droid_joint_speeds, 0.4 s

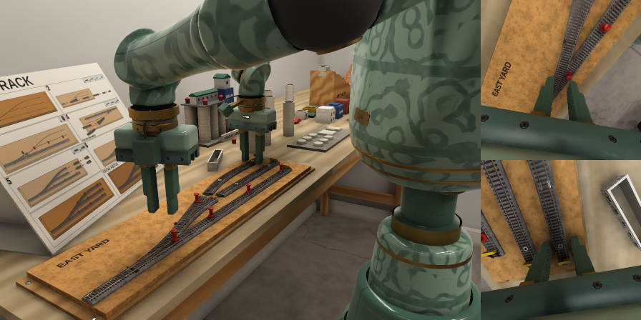R joints 56 61 -92 122 -150 84 -8, 308 -262 16, 1 0 -100, 78 -63 0, 30. L joints 75 21 -93 79 -133 93 -78, 496 101 68, 0 0 -100, -94 33 0, 21. Torso joints 425. Base. Camera 434 662 318, -10 -94 -31, -99 11 -3

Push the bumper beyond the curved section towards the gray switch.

[0.01, -0.02, -0.01, -0.02, 0.01, 0.02, -0.01, 1.00, 0.00, 0.00, 0.00, 0.00, 0.00, 0.00, 0.00, 0.81, 0.000, 0.000, 0.000, 0.000]
